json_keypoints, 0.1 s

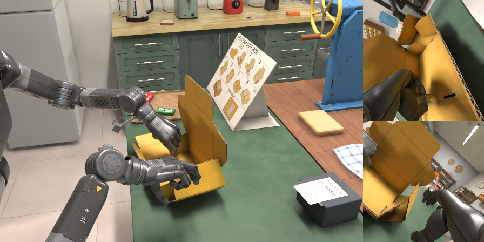R 477 -154 113, 40 0 -91, 89 23 39, 76, tips 15 1 124, 23 93 125, 6 92 126, -10 40 66, -21 39 60. L 526 138 29, 41 12 -91, -42 91 -7, 0, tips 14 -35 107, 20 -48 107, 6 -46 60, -10 -43 56, -22 -42 51. Base. Camera 331 -809 688, 20 85 -49, 97 -25 -3
{"right": {"points": [428.6, -154.3, 223.0, 434.3, -164.8, 94.3, 519.8, -142.9, 132.2], "thumb": [15.2, 1.4, 124.3], "index": [23.3, 92.7, 125.2], "middle": [5.8, 92.3, 125.6], "ring": [-9.7, 40.4, 66.0], "little": [-21.1, 38.8, 59.7]}, "left": {"points": [477.5, 123.7, 137.7, 522.0, 146.9, 28.2, 530.4, 128.8, 29.6], "thumb": [14.2, -35.4, 106.8], "index": [19.7, -48.4, 107.4], "middle": [6.2, -45.8, 60.1], "ring": [-10.1, -43.4, 55.7], "little": [-22.1, -42.2, 50.7]}, "base": [0.0, 0.0, 0.000]}

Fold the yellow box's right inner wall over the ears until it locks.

{"right": {"points": [437.0, -167.3, 189.6, 437.0, -176.9, 60.7, 524.8, -157.5, 95.2], "thumb": [15.2, 1.2, 124.3], "index": [23.3, 93.2, 125.8], "middle": [5.8, 92.2, 125.7], "ring": [-9.8, 40.5, 66.0], "little": [-20.8, 38.7, 59.8]}, "left": {"points": [475.0, 124.8, 118.3, 517.1, 147.8, 7.8, 525.4, 129.7, 9.0], "thumb": [21.0, -60.8, 89.0], "index": [24.3, -29.4, 89.5], "middle": [6.4, -44.7, 62.6], "ring": [-10.4, -42.6, 56.0], "little": [-21.7, -42.1, 50.7]}, "base": [0.1, -0.2, 0.000]}
